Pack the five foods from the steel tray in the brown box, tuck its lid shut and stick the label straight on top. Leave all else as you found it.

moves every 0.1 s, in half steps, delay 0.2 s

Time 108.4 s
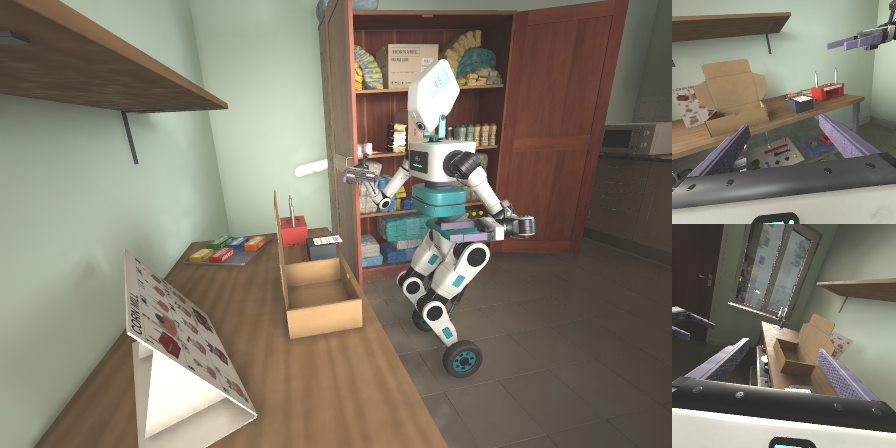C518 R523560574491507401402479507128e562608683 L593598506401507513513503599128e677606569

hold
R500494500 L500494500
R500482500e500482500 L500482500e500482500
R500464500e500464500 L500466500e500464500
R500452500e498456499 L500454500e500456500
R500452500e496456498 L500452500e503456499
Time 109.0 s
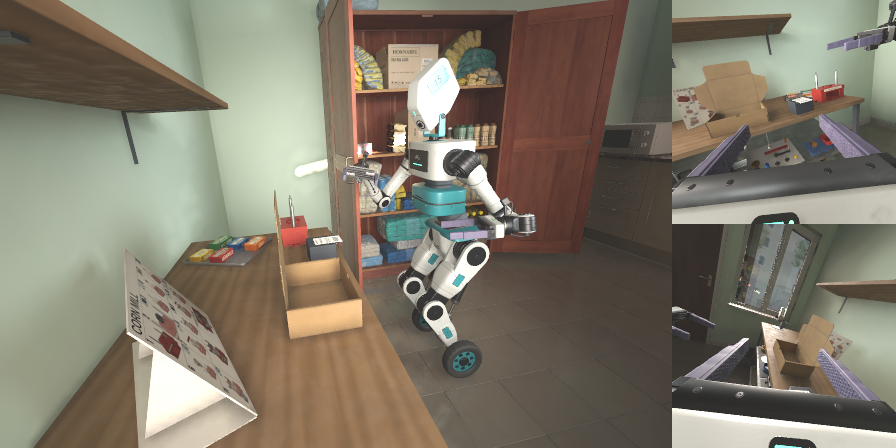C518 R523556574491507401402479507128e561606683 L593595506401507513513503599128e677605569

R500454500e496456498 L500454500e503458499
R500458500e500460500 L500458500e500460500
R500464500e502462501 L500462500e497460501
R500472500e507466503 L500472500e497462503
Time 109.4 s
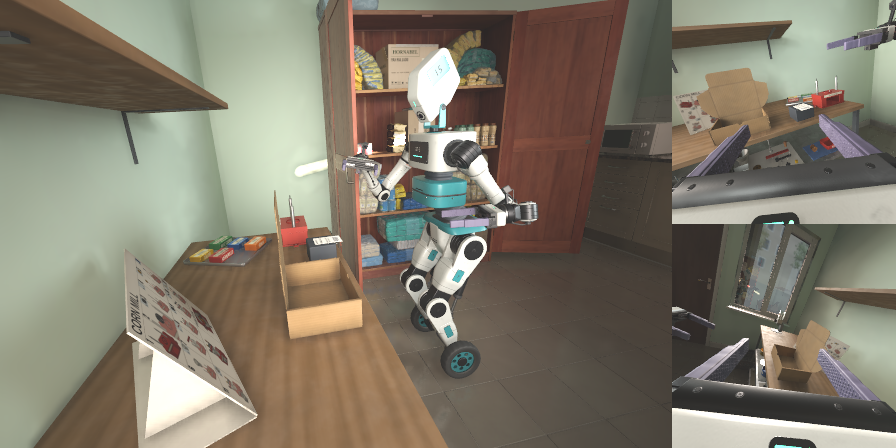C518 R523546574491507401402479507128e561596682 L593584506401507513513503599128e678595569

Re507480503 L500488500e497478503
hold
hold
hold
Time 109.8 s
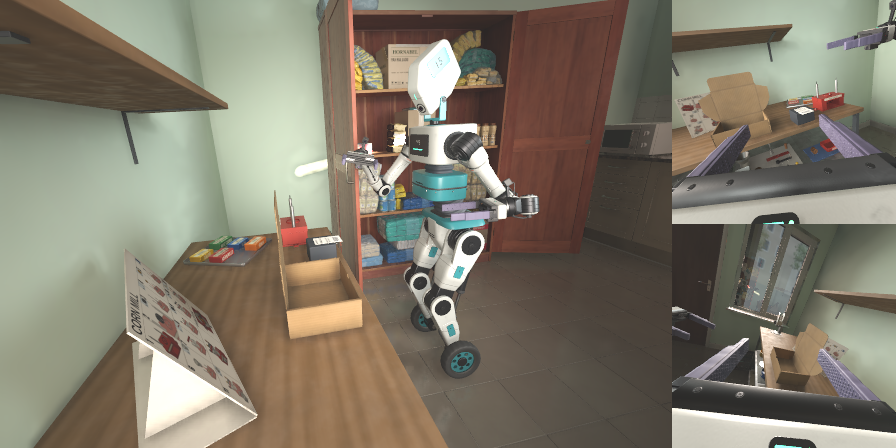C518 R523541574491507401402479507128e562589683 L593579506401507513513503599128e677587569

hold
hold
Re509508480
Re519516460
Re523518451
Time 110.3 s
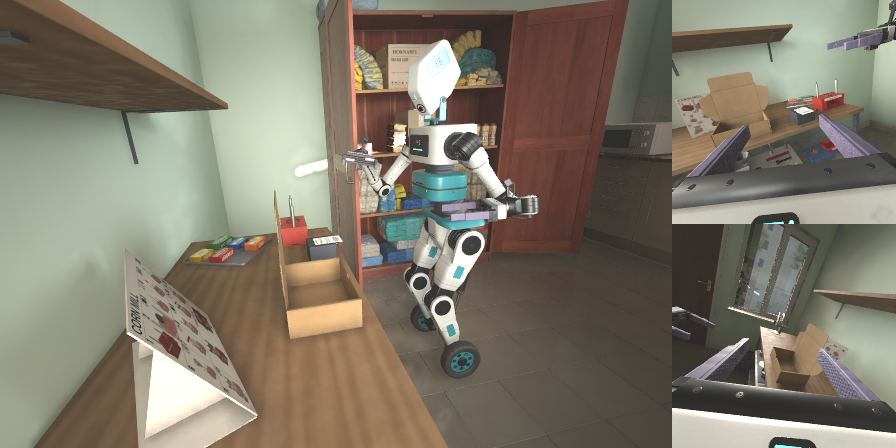C518 R523541574491507401402479507128e562589683 L593579506401507513513503599128e677588569

Re521514455
hold
hold
hold
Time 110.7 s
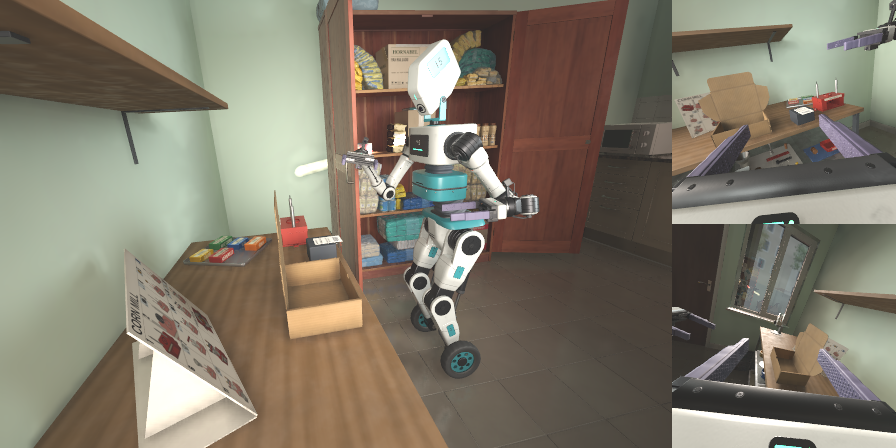C518 R523541574492507401402479507128e566592673 L593579506401507513513503599128e677587569

B500500504
B500500516
B500500533
R501500498 L503500499 B500500549
R502500496 B500500558
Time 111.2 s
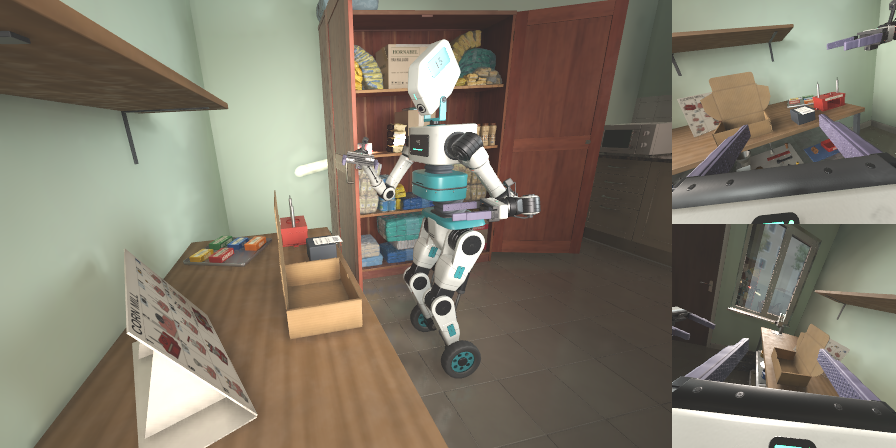C518 R524541572493507400402479505128e566593672 L595579505401507511511503599128e678587570

B500500559
B500500553
B500500541
B500500525
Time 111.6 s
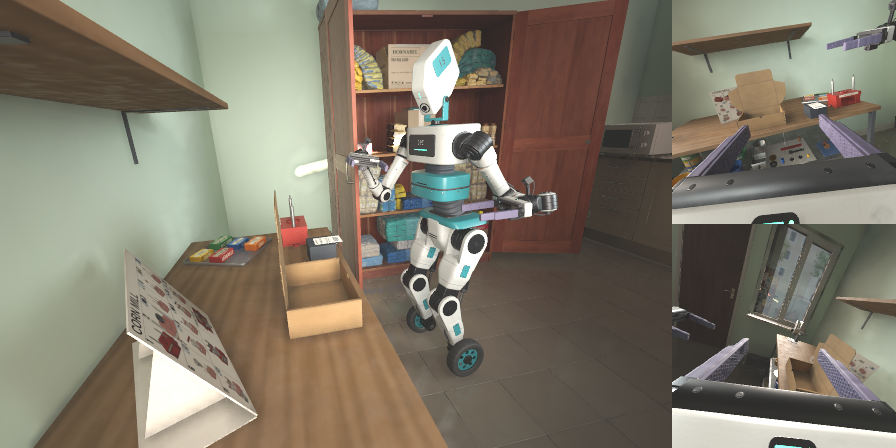C518 R533541554510507401403479489128e558593660 L615579501400507494494503600128e686587579

R499498502 B501500510
R498498504 L497500501 B507500508
B516500517
B526501530
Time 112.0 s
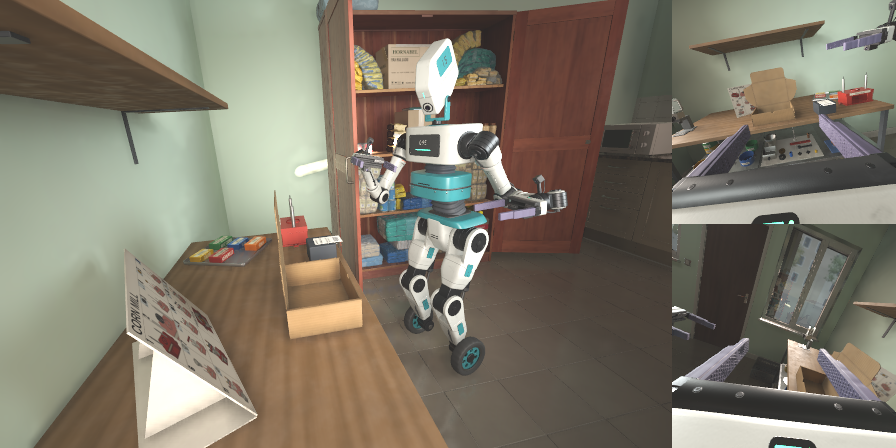C518 R539541545519507402404479480128e554592653 L625579500401507485485503599128e689587584

L499500497 B535501541
R500502496 B543502550
B549503558
L501502498 B555503564
